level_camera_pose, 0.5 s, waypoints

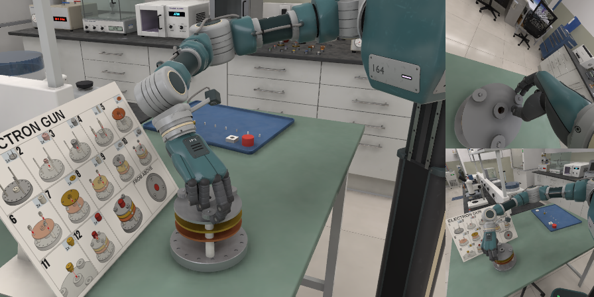R -27 404 638, 1 100 -1, 65 -1 -76, 30, tips 15 24 124, 24 69 126, 6 69 125, -10 40 66, -22 39 60. Base. Camera 523, 0 41 91, 100 1 0
R493601410501600499565499424030t500500500i500500500m500500500r500500500l500500500 B500500500

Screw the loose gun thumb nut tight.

R494601409501600499598499481030t500499499i500501500
